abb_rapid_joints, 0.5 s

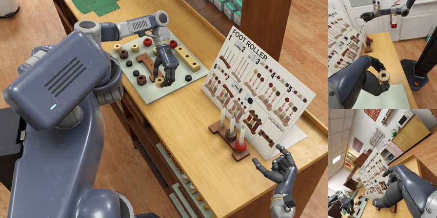R joints 28 35 -51 65 117 -58 -2, 533 29 1023, -36 93 -1, 93 36 0, 50, tips 15 3 124, 15 91 125, 6 44 75, -10 40 66, -21 39 60. L joints 96 81 -104 63 126 -99 -80, 252 481 953, -41 -27 -87, -56 83 0, 35, tips 16 -23 124, 23 -73 125, 6 -73 125, -10 -41 57, -21 -41 52. Torso joints 632. Base. Camera 231 -490 1972, 1 63 -78, 99 -14 -10
T_ROB_R: MoveAbsJ [27.9,34.8,-50.5,64.6,116.8,-57.9,-1.6], vmax, fine, tool0;
T_ROB_R: g_MoveTo 49.7;
T_ROB_R: Set_thumb [15.3,2.6,124.3];
T_ROB_R: Set_index [15.5,90.9,125.2];
T_ROB_R: Set_middle [6.1,43.5,74.7];
T_ROB_R: Set_ring [-9.7,40.1,66.4];
T_ROB_R: Set_little [-21.3,39.0,60.1];
T_ROB_L: MoveAbsJ [96.5,81.0,-103.8,63.4,126.4,-99.2,-80.2], vmax, fine, tool0;
T_ROB_L: g_MoveTo 35.3;
T_ROB_L: Set_thumb [15.6,-22.8,124.1];
T_ROB_L: Set_index [23.5,-72.9,125.2];
T_ROB_L: Set_middle [5.8,-73.3,124.9];
T_ROB_L: Set_ring [-9.8,-41.4,57.0];
T_ROB_L: Set_little [-21.5,-40.9,51.5];
Set_torso [632.2];
Set_base [0.0,0.0,0.0];

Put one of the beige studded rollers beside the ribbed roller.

T_ROB_R: MoveAbsJ [28.0,34.9,-50.7,65.2,116.6,-57.7,-1.0], vmax, fine, tool0;
T_ROB_R: Set_middle [6.1,43.2,74.7];
T_ROB_R: Set_ring [-9.7,40.1,66.6];
T_ROB_R: Set_little [-20.6,39.2,59.3];
T_ROB_L: MoveAbsJ [93.3,85.3,-98.9,80.6,134.0,-78.8,-49.0], vmax, fine, tool0;
T_ROB_L: g_MoveTo 20.1;
T_ROB_L: Set_thumb [16.4,-43.8,118.1];
T_ROB_L: Set_index [22.4,-62.4,123.2];
T_ROB_L: Set_middle [5.8,-63.8,121.9];
T_ROB_L: Set_ring [-10.3,-42.3,56.0];
T_ROB_L: Set_little [-21.3,-41.4,51.0];
Set_torso [628.8];
Set_base [0.0,-0.1,0.0];
